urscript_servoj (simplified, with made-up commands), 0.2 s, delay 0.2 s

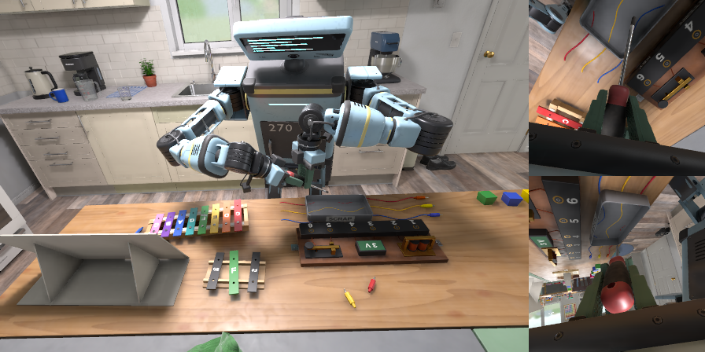R joints 96 27 -72 98 -59 71 119, 407 29 193, -45 68 -58, -83 -56 -1, 32. L joints 111 27 -81 121 88 -94 39, 387 57 174, 5 -7 -100, 82 57 0, 27. Torso joints 422. Base. Camera 1089 74 637, -83 -17 -53, -17 98 -5
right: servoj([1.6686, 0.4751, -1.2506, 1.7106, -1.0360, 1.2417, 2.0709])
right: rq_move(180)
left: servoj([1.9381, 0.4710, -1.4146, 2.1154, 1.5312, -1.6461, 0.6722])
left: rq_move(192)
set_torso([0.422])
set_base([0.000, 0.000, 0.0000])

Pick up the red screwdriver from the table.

right: servoj([1.6689, 0.4747, -1.2505, 1.7097, -1.0332, 1.2469, 2.0673])
right: rq_move(254)
left: servoj([1.9376, 0.4733, -1.4141, 2.1144, 1.5310, -1.6462, 0.6688])
left: rq_move(130)
